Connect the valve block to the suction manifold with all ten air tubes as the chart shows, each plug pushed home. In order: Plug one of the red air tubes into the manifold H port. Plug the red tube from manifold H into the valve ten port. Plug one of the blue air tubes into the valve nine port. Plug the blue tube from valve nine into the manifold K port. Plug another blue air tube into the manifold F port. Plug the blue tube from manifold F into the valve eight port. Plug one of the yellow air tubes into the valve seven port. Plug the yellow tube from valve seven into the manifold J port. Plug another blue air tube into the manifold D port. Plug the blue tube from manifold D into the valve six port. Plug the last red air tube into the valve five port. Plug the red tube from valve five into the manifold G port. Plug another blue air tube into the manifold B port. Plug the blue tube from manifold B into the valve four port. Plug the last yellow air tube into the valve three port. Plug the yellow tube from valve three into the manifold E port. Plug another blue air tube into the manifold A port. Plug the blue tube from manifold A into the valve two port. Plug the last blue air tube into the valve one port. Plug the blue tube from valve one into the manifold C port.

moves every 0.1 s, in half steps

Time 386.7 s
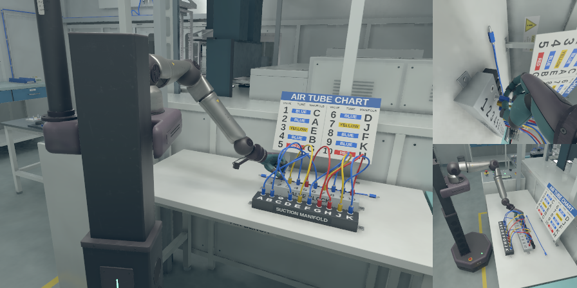C517 R573624541568566468543500590001t514535607i518558609m507545563r490543556l478542551e472520541

R489514498501500487500
R489514498502500480500
R489514501500500476500
R492512501502502480500t508522485i506478482
R493514499505500488500
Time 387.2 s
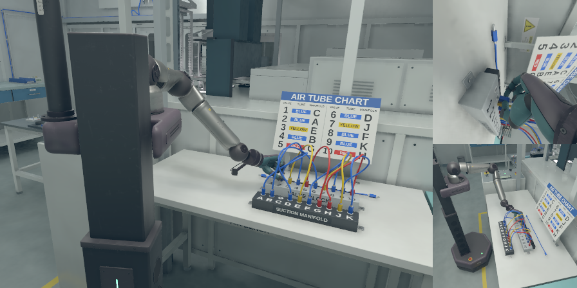C517 R572625541576557468543493590001t514535607i518557608m507545563r490543556l478542551e463531542

R496516499504500495500
R494516500498500499500
R494518500493500496500
R492518501492500491500
R492518501498500487500t506523483i505478483
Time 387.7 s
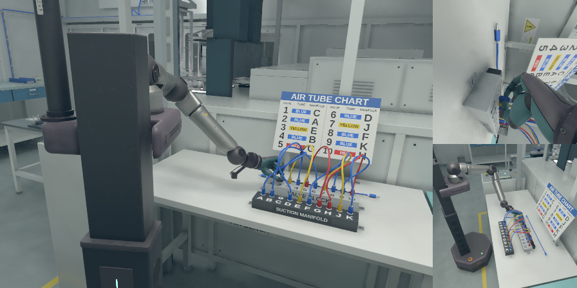C517 R572626541578553467543492590001t515535607i518557608m507545563r490543556l478542551e460536541

R491514498506500487500
R494514495514500493500
R497516495516500503500
R497518495511500509500
R497518497498500509500
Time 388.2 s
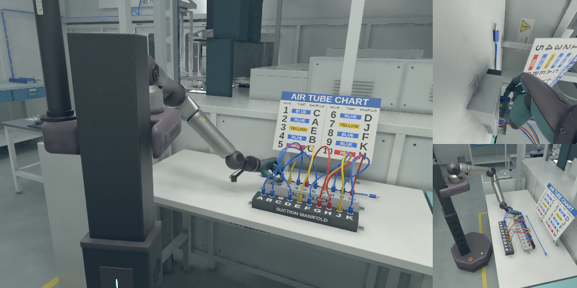C517 R572627541580552471542484589001t513535606i519558608m507545563r490543556l478542551e459539541

R498518499492500506500
hold
hold
hold
R498504499
R497504497
